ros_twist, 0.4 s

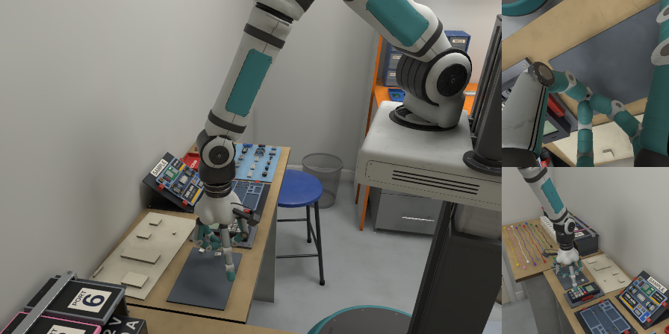R 432 299 48, 0 0 -100, 94 35 0, 9, tips 0 -12 133, 102 -33 138, 7 11 133, -8 10 133, -106 -35 135. Base. Camera 86 924 637, 35 -81 -47, -92 -40 0

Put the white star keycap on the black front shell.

twist: {linear: {x: -0.033, y: -0.191, z: -0.017}, angular: {x: 0.00, y: -0.01, z: -0.33}}
gripper: {position: 0.000}
thumb: {thumb_x: 0.000, thumb_y: 0.000, thumb_z: 0.000}
index: {index_x: 0.000, index_y: 0.000, index_z: 0.000}
middle: {middle_x: 0.000, middle_y: 0.000, middle_z: 0.000}
ring: {ring_x: 0.000, ring_y: 0.000, ring_z: 0.000}
little: {little_x: 0.000, little_y: 0.000, little_z: 0.000}
cmd_vel: {linear: {x: 0.000, y: 0.000}, angular: {z: 0.000}}
